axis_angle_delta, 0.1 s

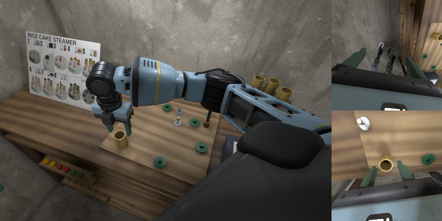R 544 -122 94, 0 0 -100, -76 -65 0, 58. L 376 163 291, 0 0 -100, 28 -96 0, 110. Base. Head -36 45. Camera 169 -48 537, 57 -42 -71, -59 -81 0

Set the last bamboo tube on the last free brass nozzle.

right position: 0.1 0.5 -0.3; rotation: 0.00 0.00 -1.00 0.5
left position: 0.0 0.0 -0.1; rotation: -0.21 0.97 -0.14 0.1
base: 0.0 0.0 0.0
head: 0.1 0.0
